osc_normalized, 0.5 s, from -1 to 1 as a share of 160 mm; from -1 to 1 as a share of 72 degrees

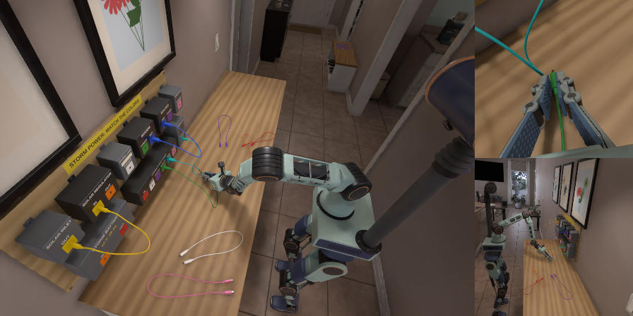R 632 -122 36, 71 -47 -53, -54 -84 1, 10. Base. Camera 335 625 992, 13 -69 -71, -97 -25 7

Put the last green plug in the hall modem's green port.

[-0.243, 0.202, 0.460, -0.212, -0.064, -0.036, 0.99, 0.000, 0.000, 0.000]
